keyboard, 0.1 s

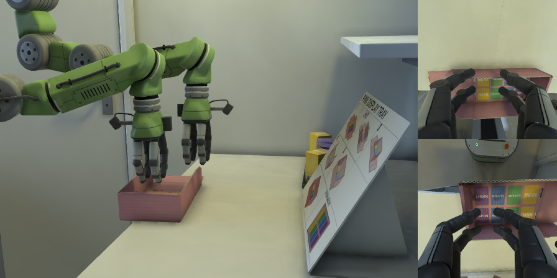R -137 309 1063, 3 100 2, 15 -2 99, 21, tips 19 -19 146, 18 19 147, -18 19 146, -18 -20 146. L -36 300 1175, -2 100 -9, -16 -9 -98, 43, tips 19 30 146, 18 -30 147, -18 -30 147, -18 30 146. Base. Camera 405, -1 21 98, 100 2 0

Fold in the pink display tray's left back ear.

R> d3 f11 w6 x8 thumb 0 1 0 index 0 -2 0 middle 0 -2 0 ring 0 1 0 L> d11 f2 w21 k2 x1
